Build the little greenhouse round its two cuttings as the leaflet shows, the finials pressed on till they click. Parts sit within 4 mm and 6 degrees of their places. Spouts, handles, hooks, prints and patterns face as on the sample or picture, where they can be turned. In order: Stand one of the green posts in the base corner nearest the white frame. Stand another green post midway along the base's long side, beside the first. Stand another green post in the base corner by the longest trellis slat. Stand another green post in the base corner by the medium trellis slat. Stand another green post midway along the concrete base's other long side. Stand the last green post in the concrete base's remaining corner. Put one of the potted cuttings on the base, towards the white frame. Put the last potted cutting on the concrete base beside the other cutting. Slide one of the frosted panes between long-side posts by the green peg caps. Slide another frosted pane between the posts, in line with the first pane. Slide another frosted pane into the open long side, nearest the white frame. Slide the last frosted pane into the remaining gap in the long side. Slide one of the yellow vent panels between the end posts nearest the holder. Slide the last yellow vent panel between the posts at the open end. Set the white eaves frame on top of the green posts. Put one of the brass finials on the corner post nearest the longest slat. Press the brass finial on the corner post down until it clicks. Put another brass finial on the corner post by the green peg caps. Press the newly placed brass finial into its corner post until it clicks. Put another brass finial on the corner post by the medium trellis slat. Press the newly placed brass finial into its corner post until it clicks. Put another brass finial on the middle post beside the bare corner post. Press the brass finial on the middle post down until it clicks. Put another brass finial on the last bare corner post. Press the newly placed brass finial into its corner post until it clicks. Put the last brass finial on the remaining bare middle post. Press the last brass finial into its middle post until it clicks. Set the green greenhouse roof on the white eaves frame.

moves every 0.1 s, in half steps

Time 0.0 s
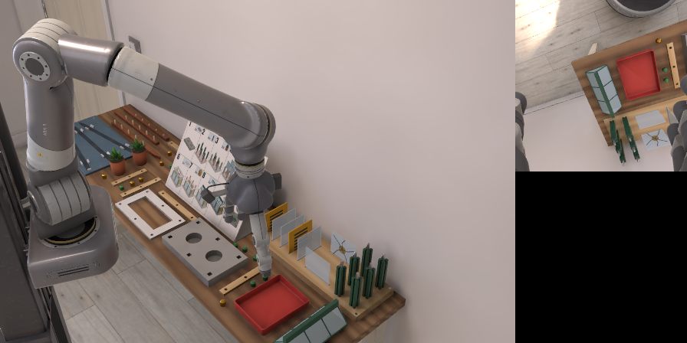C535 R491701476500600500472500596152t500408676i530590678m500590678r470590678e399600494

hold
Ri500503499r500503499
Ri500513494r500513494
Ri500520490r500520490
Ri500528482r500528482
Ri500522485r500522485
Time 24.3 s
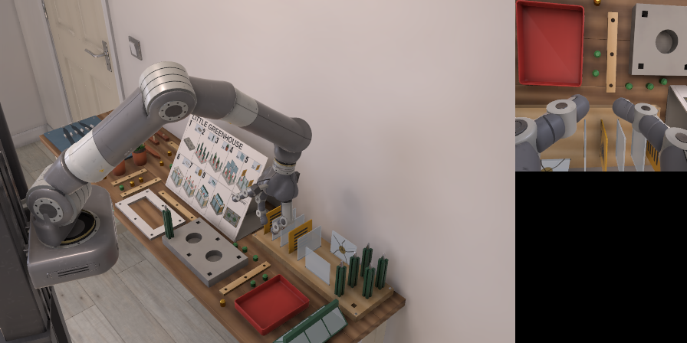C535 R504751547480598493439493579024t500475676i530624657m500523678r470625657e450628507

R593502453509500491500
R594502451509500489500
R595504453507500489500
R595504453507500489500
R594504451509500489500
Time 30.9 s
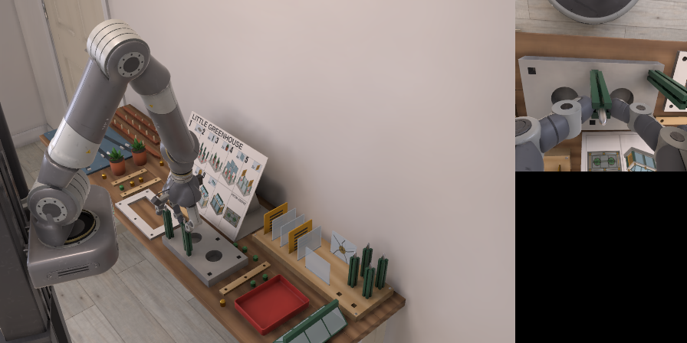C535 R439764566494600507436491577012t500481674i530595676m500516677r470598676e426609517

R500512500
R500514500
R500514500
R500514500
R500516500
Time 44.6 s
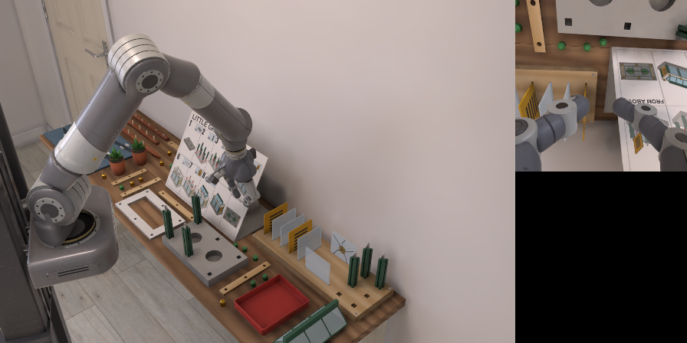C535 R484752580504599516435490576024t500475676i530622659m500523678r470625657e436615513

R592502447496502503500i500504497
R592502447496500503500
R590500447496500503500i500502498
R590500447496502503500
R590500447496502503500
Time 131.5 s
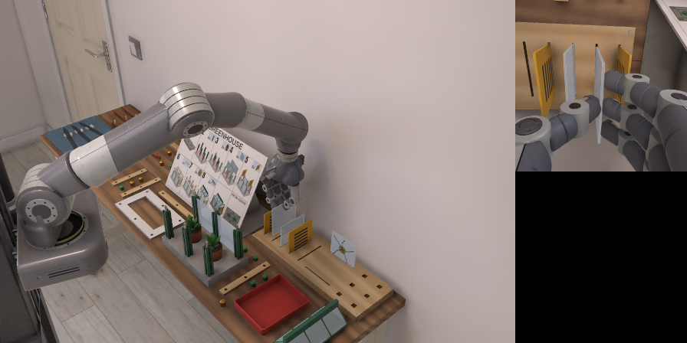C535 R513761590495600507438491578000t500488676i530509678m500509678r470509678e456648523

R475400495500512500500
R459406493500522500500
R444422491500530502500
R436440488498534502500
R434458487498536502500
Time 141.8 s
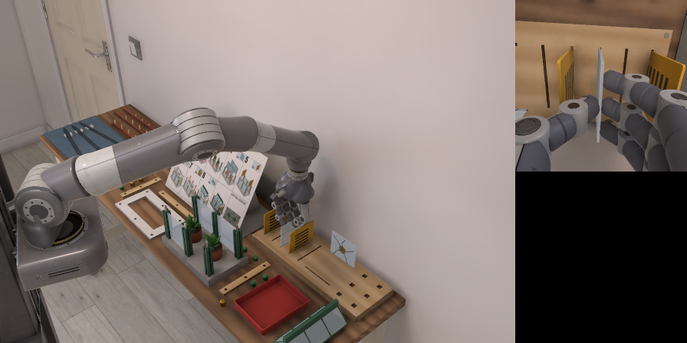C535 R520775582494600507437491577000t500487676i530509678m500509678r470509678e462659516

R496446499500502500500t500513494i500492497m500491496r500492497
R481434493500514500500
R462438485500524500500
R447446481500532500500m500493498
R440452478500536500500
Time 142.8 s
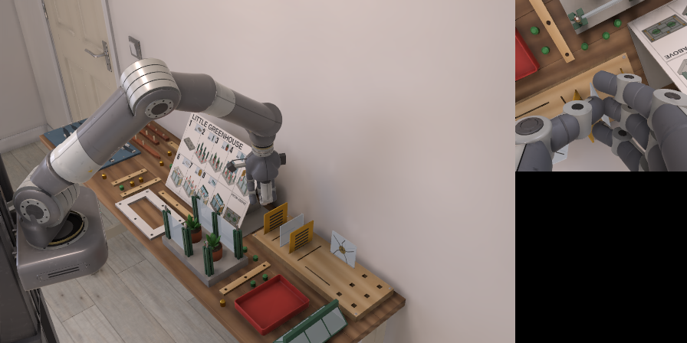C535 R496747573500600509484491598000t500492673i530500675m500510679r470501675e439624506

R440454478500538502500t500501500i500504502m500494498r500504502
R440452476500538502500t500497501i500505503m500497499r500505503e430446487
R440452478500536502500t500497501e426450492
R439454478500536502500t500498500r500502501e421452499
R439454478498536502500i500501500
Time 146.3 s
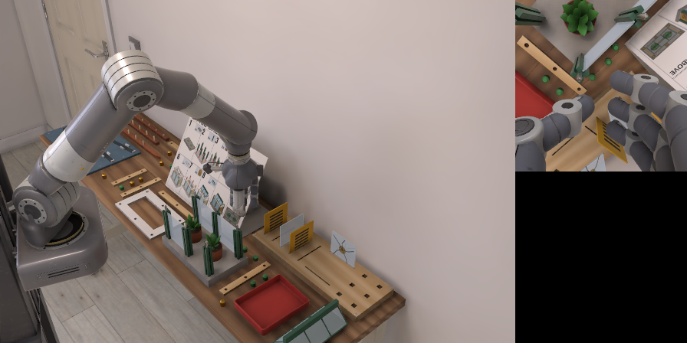C535 R484751569500600509510491599013t500481676i530517678m500517678r470517678e436621502

R558524524500464498500
R558524524500464498500
R560524522500464498500
R560524522502462498500
R560522524502462500500
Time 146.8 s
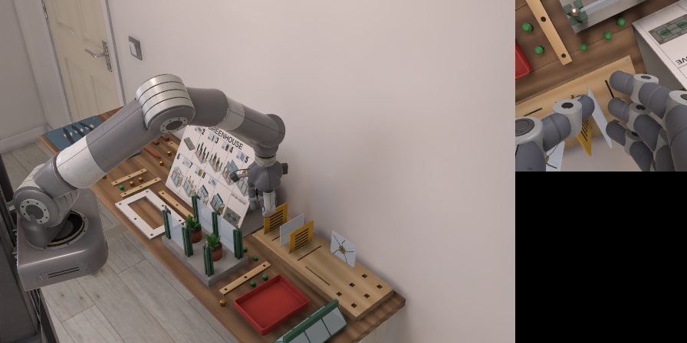C535 R500758575497600509474491596014t500481676i530517678m500517678r470517678e449635505

R560522522500464500500e541560517
R558524524500464498500e537560521
R560524524500464498500
R556524523500464498500
R540530515500474498500
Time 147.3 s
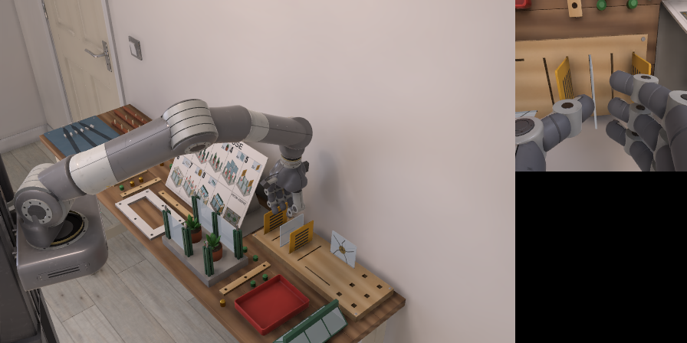C535 R516764581494600507442491581014t500481676i530517678m500517678r470517678e459652512

R523532509502486498500
R509520505502494498500
hold
hold
R500500498
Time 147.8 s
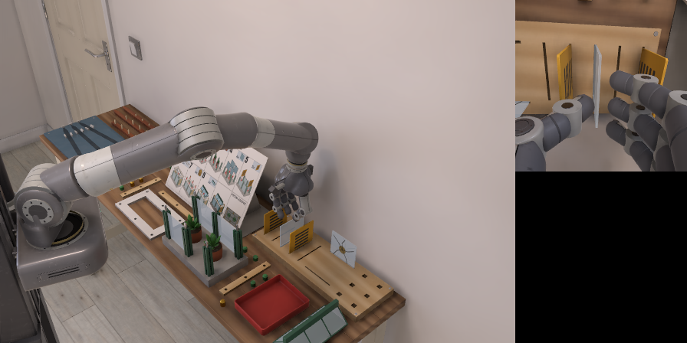C535 R519769583494600507437491577014t500481676i530517678m500517678r470517678e461657514

hold
hold
R500514500
R500530498
R500532498
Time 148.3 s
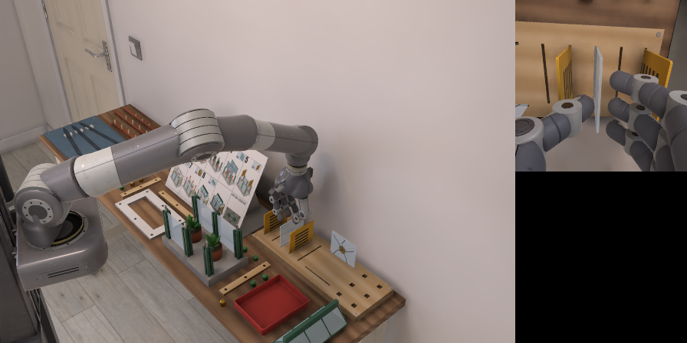C535 R519772582495600507437491577014t500481676i530517678m500517678r470517678e462659514

R500522500t500505500i500496500m500495500r500496500
R498512500t500506500i500495500m500494500r500495500
Ri500495500r500495500
R500502500t500506500i500495500m500494500r500495500
R500502500t500506500i500495500m500494500r500495500
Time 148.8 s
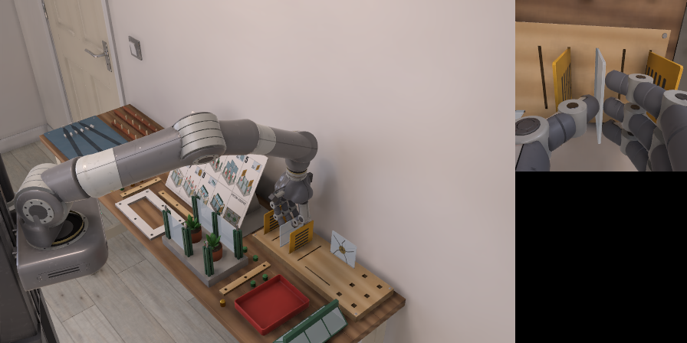C535 R519776582495600507437491577002t500486676i530512678m500512678r470512678e463661514

Ri500495500r500495500
Rt500503498i500498499m500498498r500499499
Rt500508496i500496498m500495497r500497498
Rt500514493i500494497m500493496r500494497
R500496500t500515493i500493497m500492497r500493497
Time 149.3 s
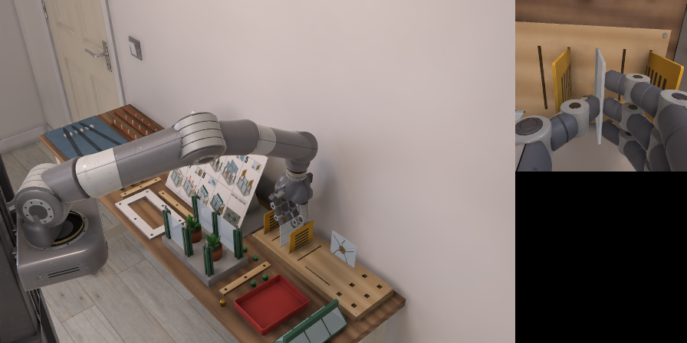C535 R519776582495600507437491577000t500488676i530510678m500510678r470510678e463661514

R500476500
R500452500i500493497m500491497
R500446500
R500456500
R500476500498500502500
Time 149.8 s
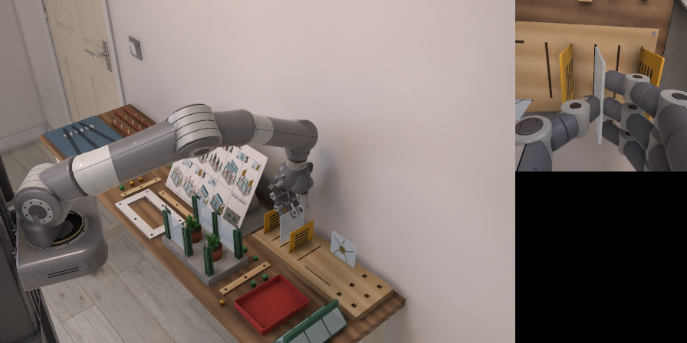C535 R519766582495600507437491577000t500489676i530510678m500510678r470510678e460655513

hold
hold
hold
R500474498e497490492
R498450498500502500500e488474487
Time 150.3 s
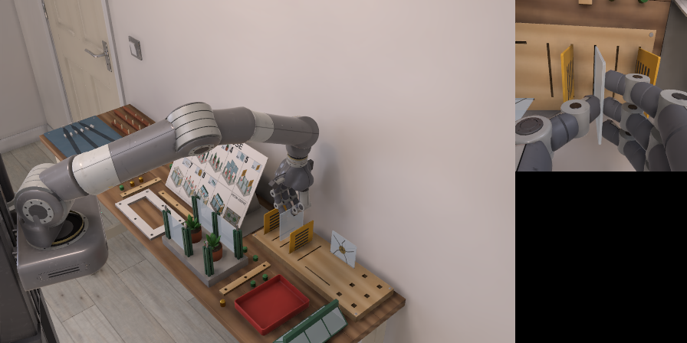C535 R519763582494600507437491577000t500489676i530510678m500510678r470510678e460654513

R481442493500512500500e479458483
R462450487500522500500
R451460480500530500500
R446468477500534500500
R442472478500536502500
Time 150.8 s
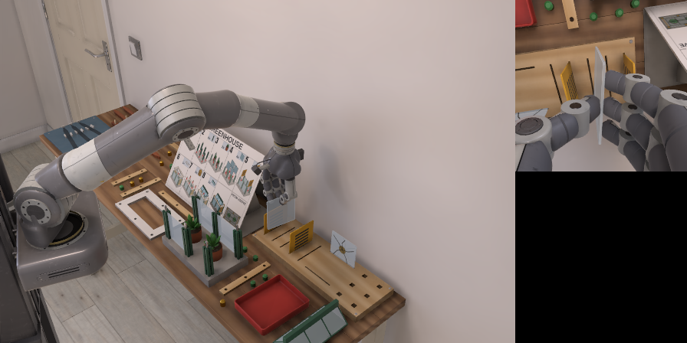C535 R509750578496600508456491589000t500489676i530510678m500510678r470510678e452639507

R440472478500536502500
R442470478500536500500
R442470478500536500500
R442472478500536502500
R442472478500536502500
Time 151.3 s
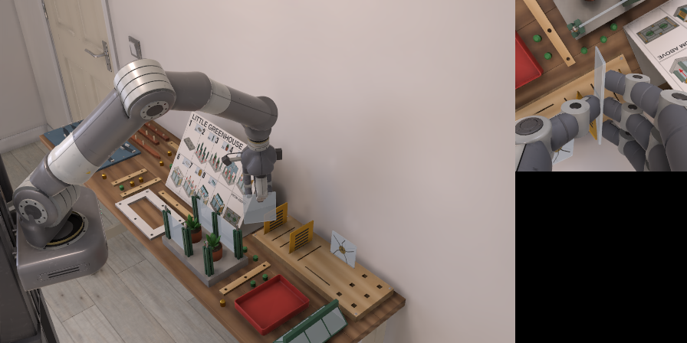C535 R493742572500600509489491599000t500489676i530510678m500510678r470510678e438623502

R442470478500536502500e444452487
R442470478500536502500e442454490
R442472478500536502500e437456496
R442472478498536502500
R442472478498534502500
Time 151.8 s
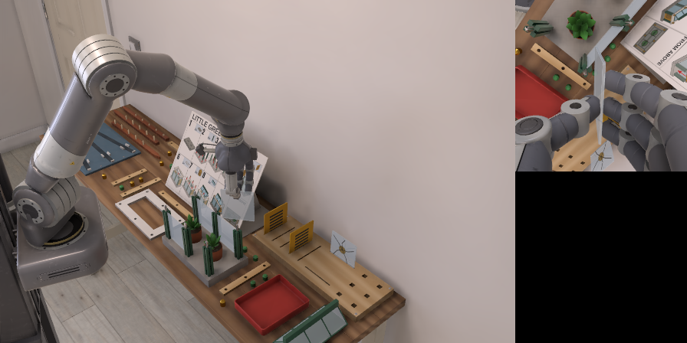C535 R477734566503600509524491597000t500489676i530510678m500510678r470510678e420609500

R442472478500534500500
R442472478500536500500
R442470478500536502500
R443472479500536502500
R444478477500536502500
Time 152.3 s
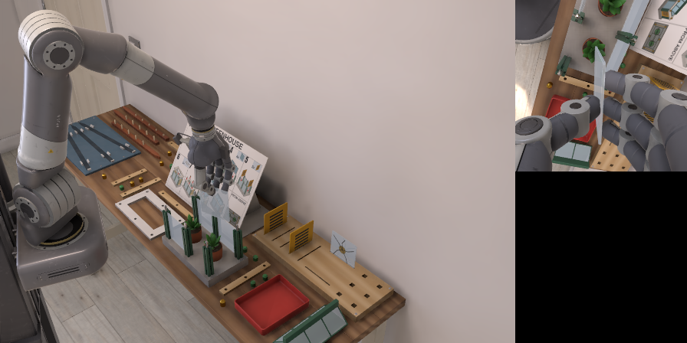C535 R461726560506600508556490582000t500489676i530510678m500510678r470510678e394599506

R444490477500536502500
R445508479500534502500
R457542484498526500500
R472570488498518500500
R487568494500508502500
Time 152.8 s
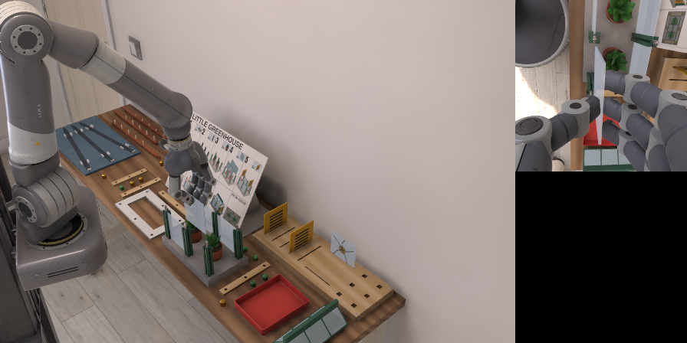C535 R449731556508600505576491565000t500489676i530510678m500510678r470510678e384597512

R498546498
R498522502500500500500
hold
R500500500
hold
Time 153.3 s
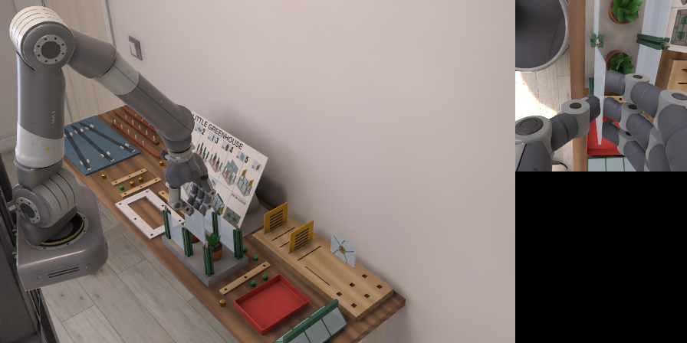C535 R448740555507600506577491563000t500489676i530510678m500510678r470510678e392598508

hold
R500502500502502498500
R500506500
R500510500
R500512502
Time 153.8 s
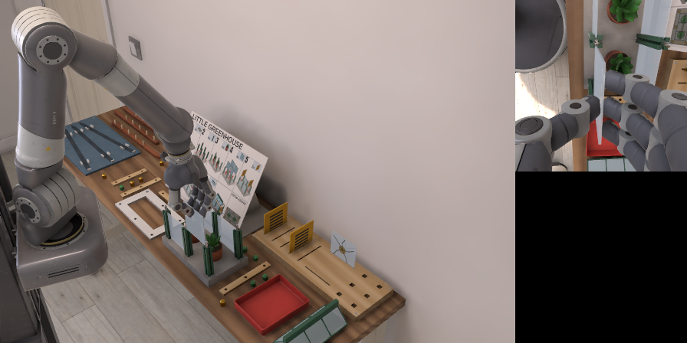C535 R448742555508599506578490562000t500489676i530510678m500510678r470510678e393599508

R500510500
R498508500
R500506500
hold
R500500500
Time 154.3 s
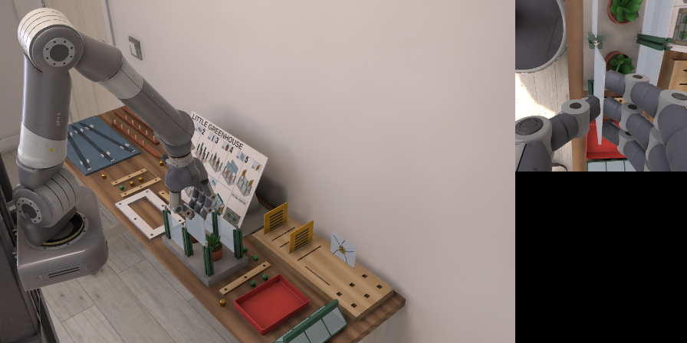C535 R448744555508599506578490562000t500489676i530510678m500510678r470510678e396599507

hold
hold
hold
R502524500
R500548500
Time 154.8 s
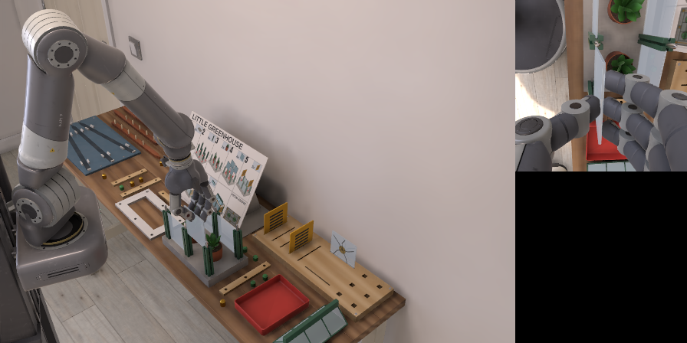C535 R448747555508599506578490562000t500489676i530510678m500510678r470510678e398600507

R500562500
R500566500
R498566500e566528523
R498564500
R500554500
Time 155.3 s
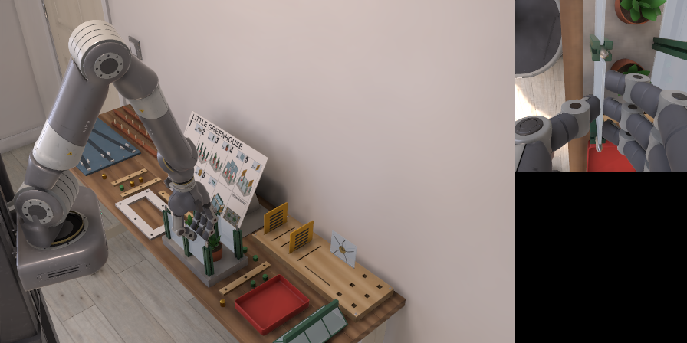C535 R448766555507600506578490562000t500489676i530510678m500510678r470510678e417608512

R500540500
R500520500
hold
R500502498
hold
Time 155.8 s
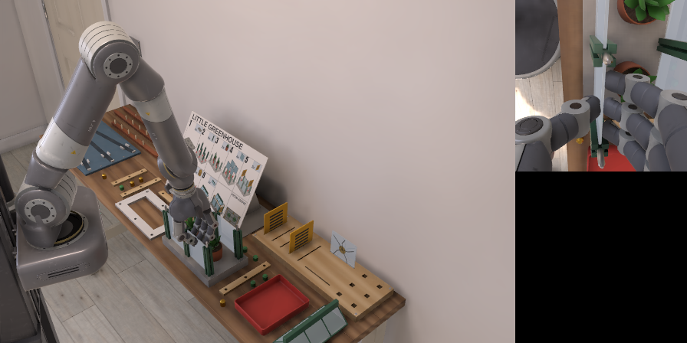C535 R448769555508599506578490562000t500489676i530510678m500510678r470510678e421610517

Rt500510496i500495498m500493497r500495498
R500504500t500503498i500498499m500498499r500498499
Rt500499500i500501500m500501500r500501500
Rt500498500i500502500m500502500r500502500
R500498500t500497500i500503500m500503500r500503500
R500470500t500496500i500504500m500504500r500504500
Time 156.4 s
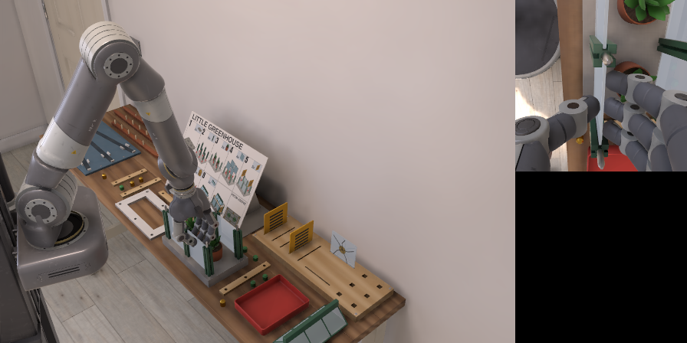C535 R448769555508599506578490562003t500486676i530512678m500512678r470513678e421610517

R504444499500498500500t500493500i500506500m500506500r500506500
R521434503500488500500t500495500r500504500
R540440509500476500500i500503500
R556460513500468502500
R565484515500464502500
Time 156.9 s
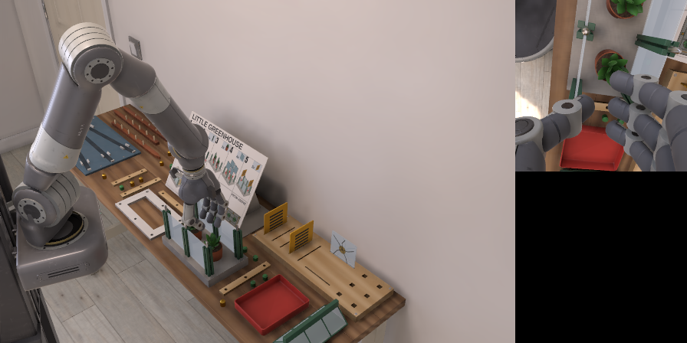C535 R457754558507599508564490576014t500481676i530517678m500518679r470517678e415607505

R567498517500462500500
R567502517500462500500
R565502517500462500500e557540474
R565504515500464500500e555542476
R567504515500464500500
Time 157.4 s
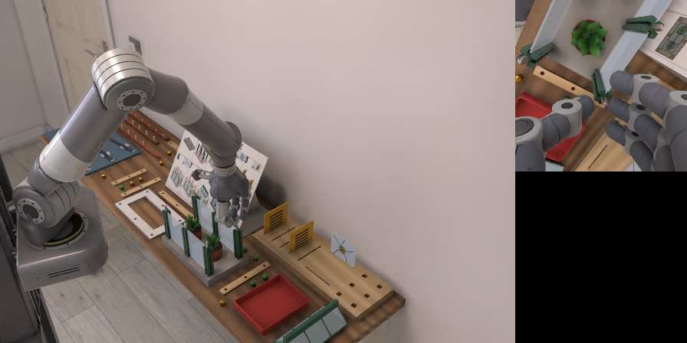C535 R475755562503600509533490594014t500481676i530517678m500518679r470517678e430617498

R565504517500462498500
R565502517500462498500
R565502515500462498500
R565504515500462500500
R565504517500462500500
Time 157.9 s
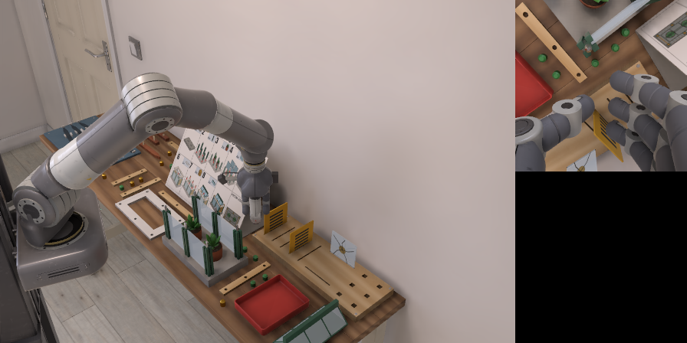C535 R494756566499600510497490599014t500481676i530517678m500518679r470517678e443629496

R565504517500464498500
R565504517500464498500
R565502517500462498500
R567504515500462498500e536552513
R565504515500462500500
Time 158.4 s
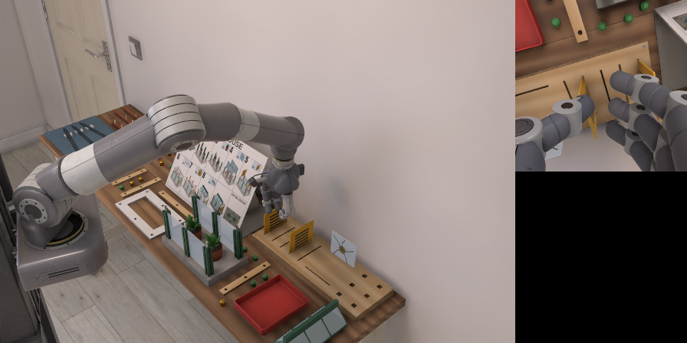C535 R512757571496600508462491592014t500481676i530517678m500518679r470517678e454642499

R565506515500462500500
R563522518500464498500
R557544517500468498500
R538552511500478498500
R517546504500490498500
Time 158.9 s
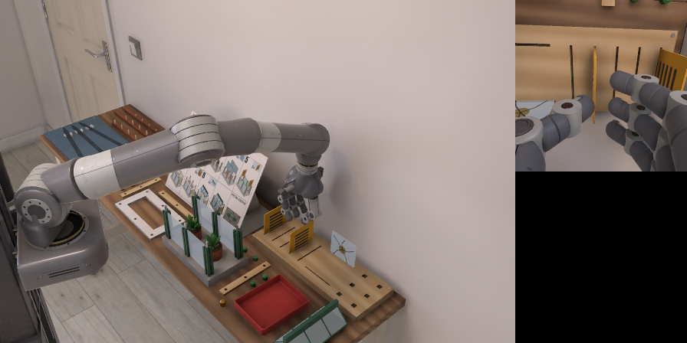C535 R526767575493600507438490578014t500481676i530517678m500518679r470517678e462658508

R504528499
hold
hold
hold
hold
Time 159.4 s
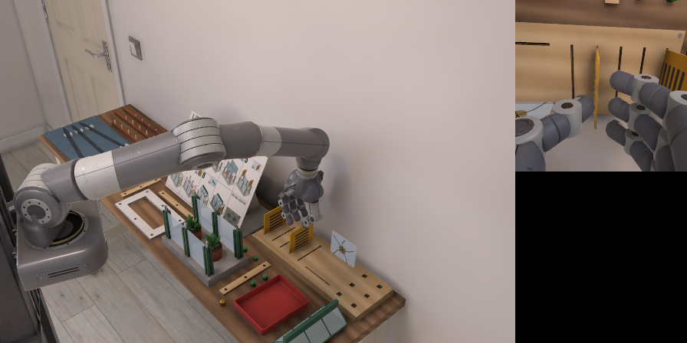C535 R526769574494600507437491577014t500481676i530517678m500518679r470517678e463661509

R502514500502498500500
R504530497
R504532497
R500522500t500504500i500496500m500495499r500497500
R498512500t500505500i500495500m500494499r500496500
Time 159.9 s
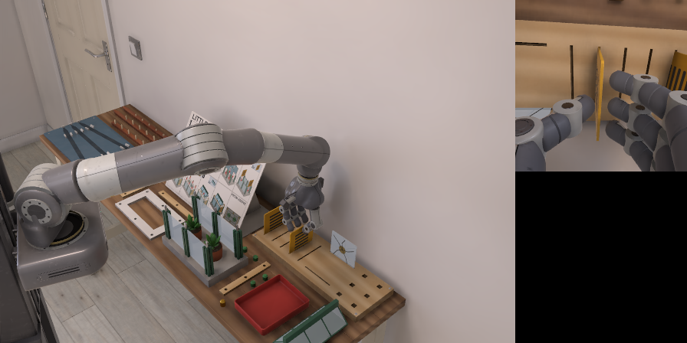C535 R527775574494600508437490577013t500481676i530517678m500517678r470517678e464664509

R500506500i500495500
Rt500505500i500495500m500495500r500496500
R500502500t500505500i500495500m500496500r500496500
Ri500495500m500496500r500496500
Rt500499500i500499500m500501500r500496500
Rt500499500m500501500r500495500
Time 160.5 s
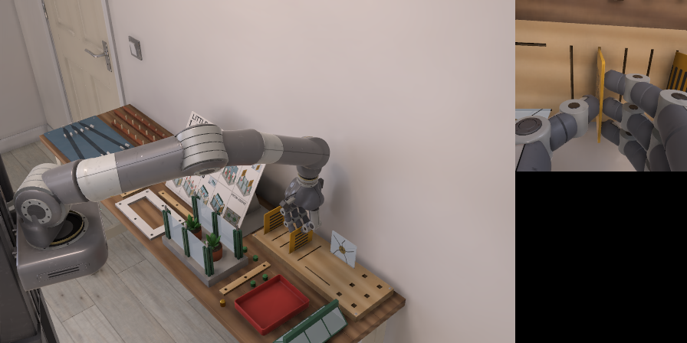C535 R527775574494600508437490577000t500487676i530510679m500510678r470511678e464665509

Rt500506497i500497498m500497499r500499499
Rt500512495i500494497m500494498r500497498
Rt500517493i500492497m500492497r500496497
Rt500515493r500494497
Rt500514494
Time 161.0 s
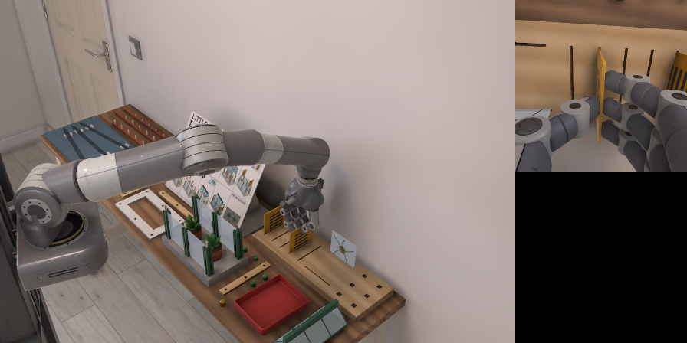C535 R526776574494600508437490577000t500489675i530510678m500510678r470510677e464665509

Rt500513494i500492497
hold
hold
R500474500
R500448500e491472491
R494424497e486460486
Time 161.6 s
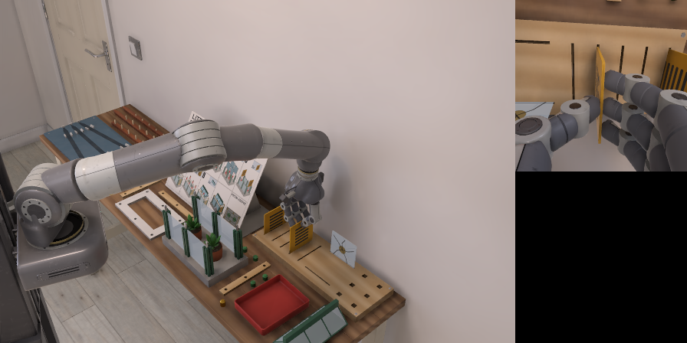C535 R526768574494600508437491577000t500489675i530509678m500510678r470510677e463662508

R485416494
R462426485
R434444477
R419454471
R415456469
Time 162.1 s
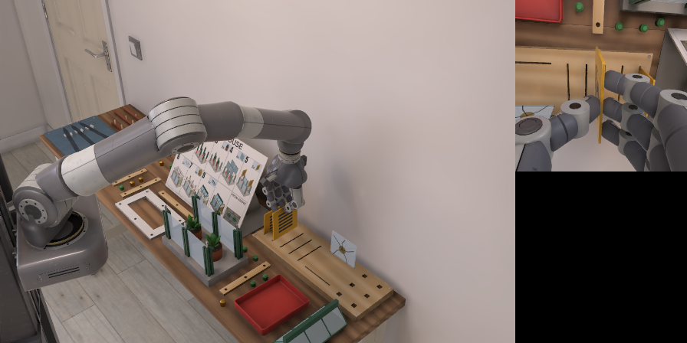C535 R511751569495600508437491577000t500489675i530509678m500510678r470510677e454643499

R413456469e449436454
R415456469e446440457
R415456469e442440461
R413456469e437440466
R413456471e431442471
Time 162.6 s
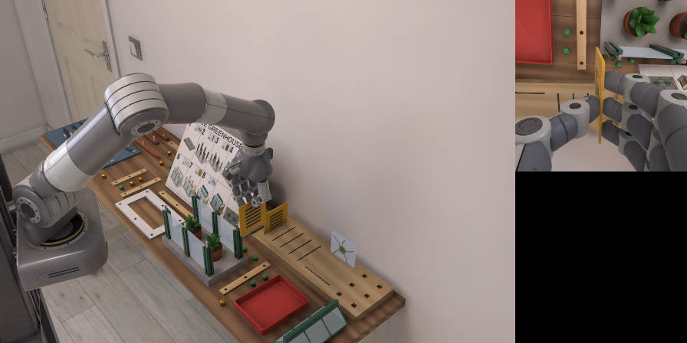C535 R487739560495600508437491577000t500489675i530509678m500510678r470510677e437625488

R415456471e428446473
R419458471e426450478
R426468472e431458483
R447502481e464480489
R468534490e499502494
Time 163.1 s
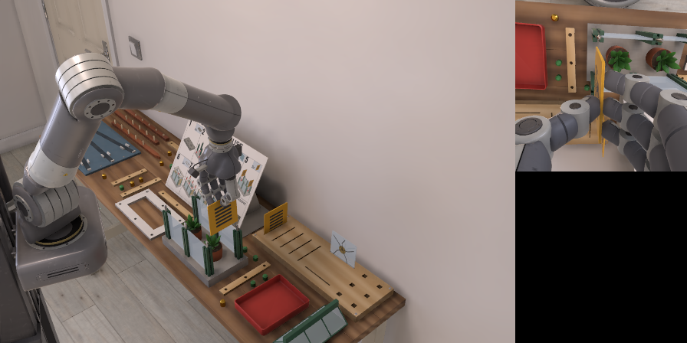C535 R468733554495600507437491577000t500489675i530509678m500510678r470510677e419613483

R487546496e520512499
R498538498e522514501
R498520500e514510502
Re506504501
R500500500
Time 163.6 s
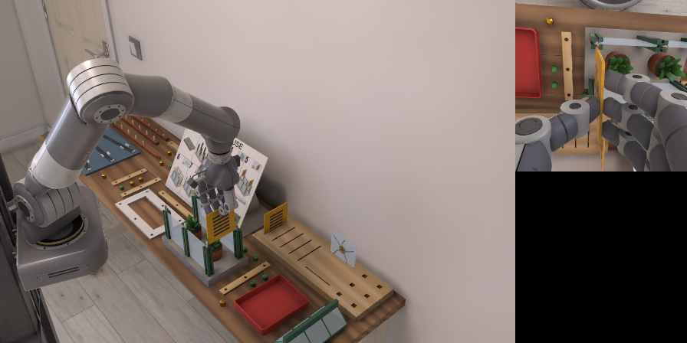C535 R467740554494600507437491577000t500489675i530509678m500510678r470510677e423615483

hold
R502500500500502500500
R502502502498504500500
R503506504
R503508504498502500500
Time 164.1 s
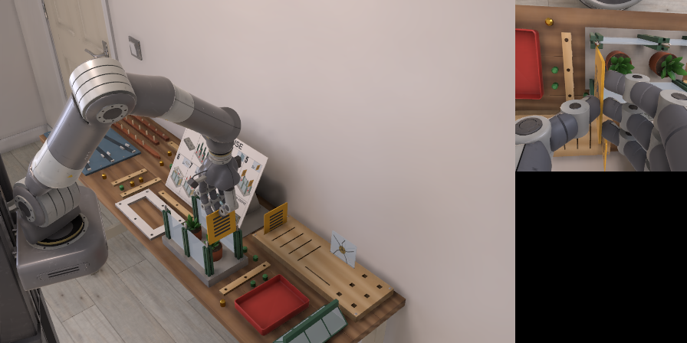C535 R468741554494600507438491578000t500489675i530509678m500510678r470510677e424615484

R500510502
R498510500
R498510498
R500506498
Rm500492497
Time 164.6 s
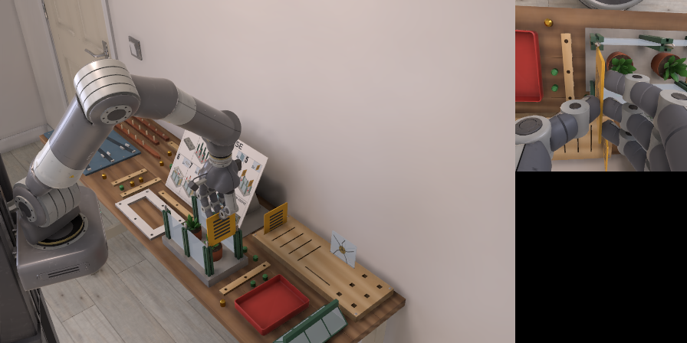C535 R467744554494600506439491578000t500489675i530509678m500510678r470510677e426616484

hold
hold
R500524502
R500548502
R500562500
R500564500
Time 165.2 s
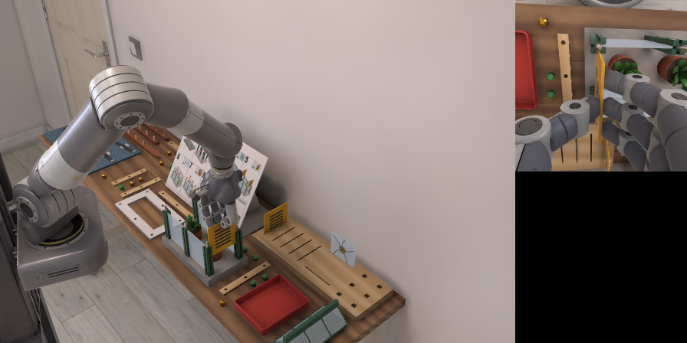C535 R468754554494600506439491578000t500489675i530509678m500510678r470510677e431620486

R500566500
R500566500
R500554500e531530508
R500540500
R500520498
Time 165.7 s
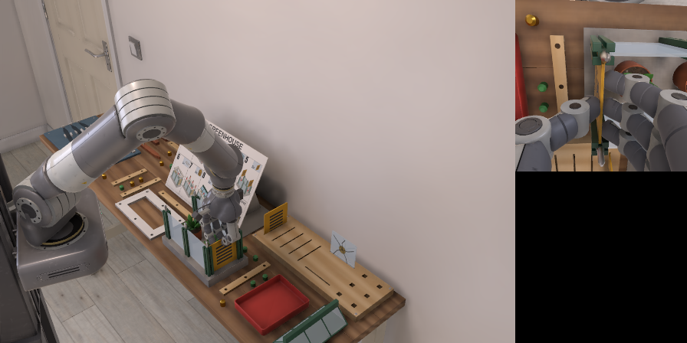C535 R468769554494600506439491578000t500489675i530509678m500510678r470510677e441629488

hold
R500504500
hold
Rt500509496i500494498m500494497r500495498
R500502500t500503499i500498499m500498499r500498499
Rt500499500i500501500m500501500r500501500
Rt500498500i500502500m500502500r500502500
R500498500t500497500i500503500m500503500r500503500
R500474500t500496500i500504500m500504500r500504500
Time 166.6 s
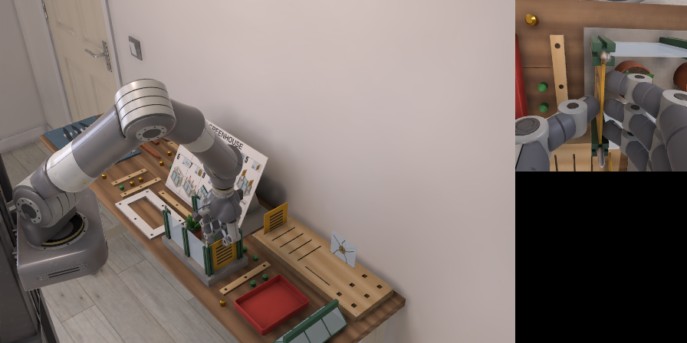C535 R468769554494600506439491578002t500486675i530511678m500512678r470512678e441629489

R503446504t500494500i500506500m500505500r500505500
R519430520504500501500
R540430541507500505500m500503500
R558440559509500509500
R564452570512498511500
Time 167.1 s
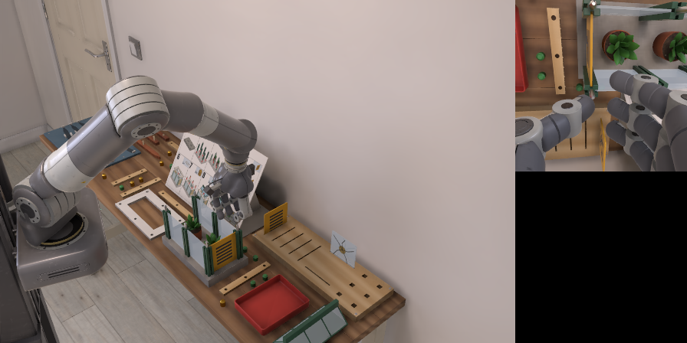C535 R477751564490599512439485578013t500481676i530517678m500517678r470517678e438626487

R566456574512498511500e546546514
R568458573511500509500
R568458573513500508500
R566458572513500508500
R566458572511500509500
